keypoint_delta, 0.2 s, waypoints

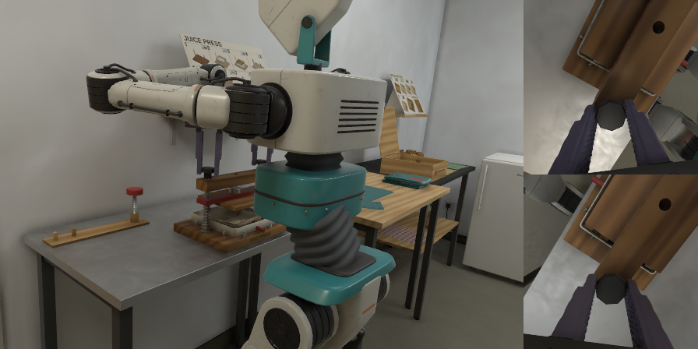R 16 238 1294, 0 100 0, -97 0 24, 36. L -134 237 1112, 0 100 0, 100 0 -3, 36. Base. Camera 450, 2 21 98, 100 -7 0

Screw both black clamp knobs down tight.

R500500500506500481493500519 L500500500509499483491500517 B500500500
